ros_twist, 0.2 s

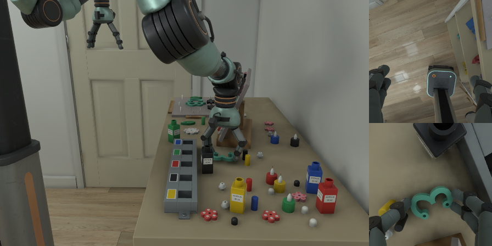R 297 -413 23, 0 0 -100, 11 99 0, 63, tips 0 -40 145, 12 41 147, -12 40 147. L 579 187 286, 0 0 -100, 0 -100 0, 126, tips 0 75 145, 12 -74 147, -12 -74 147. Base. Camera -533 -647 420, 87 37 -33, 39 -92 0

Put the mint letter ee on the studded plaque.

right_twist: {linear: {x: 0.001, y: 0.025, z: 0.068}, angular: {x: 0.01, y: 0.00, z: -0.60}}
right_gripper: {position: 0.048}
right_thumb: {thumb_x: 0.000, thumb_y: 0.000, thumb_z: 0.000}
right_index: {index_x: 0.000, index_y: 0.000, index_z: 0.000}
right_middle: {middle_x: 0.000, middle_y: 0.000, middle_z: 0.000}
left_twist: {linear: {x: -0.001, y: -0.002, z: 0.000}, angular: {x: 0.00, y: 0.00, z: 0.00}}
left_gripper: {position: 0.126}
left_thumb: {thumb_x: 0.000, thumb_y: 0.000, thumb_z: 0.000}
left_index: {index_x: 0.000, index_y: 0.000, index_z: 0.000}
left_middle: {middle_x: 0.000, middle_y: 0.000, middle_z: 0.000}
cmd_vel: {linear: {x: 0.000, y: 0.000}, angular: {z: 0.00}}
